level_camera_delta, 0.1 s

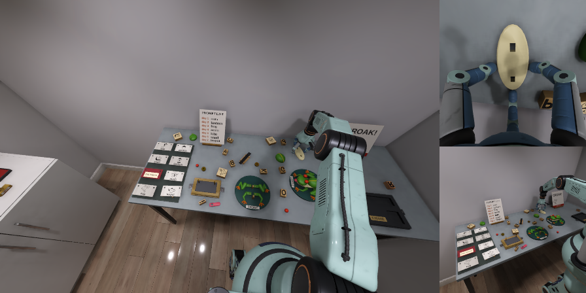R 501 752 560, 0 100 -1, -89 1 45, 65, tips 0 -40 147, 35 20 147, -36 21 146. Base. Camera 768, 0 79 61, 100 0 0

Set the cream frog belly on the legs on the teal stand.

R500501500500500500492t500505500i496498500m504497500
